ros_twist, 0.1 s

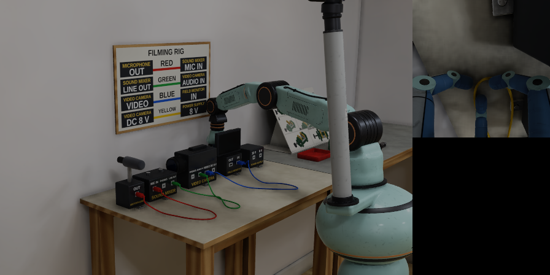R 670 -143 8, 0 -1 -100, -79 61 0, 26, tips 0 -22 132, 18 11 133, -18 10 133. Base. Camera -743 1527 603, 65 -73 -21, -75 -66 0

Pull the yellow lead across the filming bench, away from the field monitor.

twist: {linear: {x: 0.000, y: 0.000, z: 0.000}, angular: {x: 0.00, y: 0.00, z: 0.00}}
gripper: {position: 0.026}
thumb: {thumb_x: 0.000, thumb_y: 0.000, thumb_z: 0.000}
index: {index_x: 0.000, index_y: 0.000, index_z: 0.000}
middle: {middle_x: 0.000, middle_y: 0.000, middle_z: 0.000}
cmd_vel: {linear: {x: 0.000, y: 0.000}, angular: {z: 0.00}}
